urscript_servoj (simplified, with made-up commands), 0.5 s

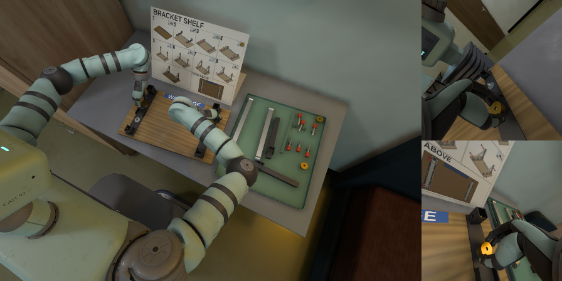R joints 69 29 -66 92 83 -135 163, 533 -95 46, 0 0 -100, 71 -70 0, 25, tips 13 20 105, 21 58 105, 6 59 105. L joints 76 44 -73 63 156 -128 -87, 495 220 45, 0 0 -100, 97 24 0, 25, tips 13 -21 104, 20 -58 106, 5 -58 106. Torso joints 232. Base. Camera 194 -315 833, 31 22 -92, 45 -89 -5
right: servoj([1.2039, 0.5140, -1.1517, 1.6083, 1.4505, -2.3539, 2.8369])
right: rq_move(175)
right: set_thumb([0.013, 0.020, 0.105])
right: set_index([0.021, 0.058, 0.105])
right: set_middle([0.006, 0.059, 0.105])
left: servoj([1.3180, 0.7689, -1.2767, 1.0951, 2.7254, -2.2294, -1.5210])
left: rq_move(177)
left: set_thumb([0.013, -0.021, 0.104])
left: set_index([0.020, -0.058, 0.106])
left: set_middle([0.005, -0.058, 0.106])
set_torso([0.232])
set_base([0.000, 0.000, 0.0000])

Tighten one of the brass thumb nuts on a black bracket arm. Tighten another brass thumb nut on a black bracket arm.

right: servoj([1.1262, 0.7748, -1.1474, 1.8267, 1.0415, -1.5088, 1.6460])
right: rq_move(150)
right: set_thumb([0.013, 0.016, 0.105])
right: set_index([0.020, 0.062, 0.105])
right: set_middle([0.006, 0.062, 0.105])
left: servoj([1.1830, 1.0075, -1.1960, 1.3505, 2.5549, -1.5579, -1.1497])
left: rq_move(150)
left: set_thumb([0.013, -0.016, 0.104])
left: set_index([0.020, -0.062, 0.106])
left: set_middle([0.005, -0.063, 0.106])
set_torso([0.234])
set_base([0.000, 0.000, 0.0003])
